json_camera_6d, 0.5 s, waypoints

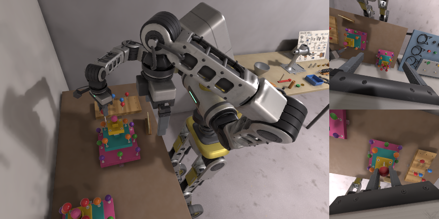R -277 7 863, -8 69 71, -68 -57 47, 26. L -24 9 490, -9 70 71, 29 70 -65, 110. Base. Camera 962, 9 -70 -71
{"right": {"position": [-0.277, 0.007, 0.863], "rotation": [-0.732, 0.443, -0.517, -0.676, -0.566, 0.472], "gripper": 0.026}, "left": {"position": [-0.024, 0.009, 0.490], "rotation": [0.952, -0.153, 0.266, 0.294, 0.701, -0.650], "gripper": 0.110}, "base": [0.000, 0.000, 0.000]}

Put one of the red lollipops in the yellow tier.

{"right": {"position": [-0.259, 0.028, 0.857], "rotation": [-0.697, 0.470, -0.541, -0.712, -0.544, 0.445], "gripper": 0.023}, "left": {"position": [-0.025, 0.008, 0.490], "rotation": [0.952, -0.153, 0.266, 0.294, 0.701, -0.650], "gripper": 0.110}, "base": [0.000, 0.000, 0.000]}
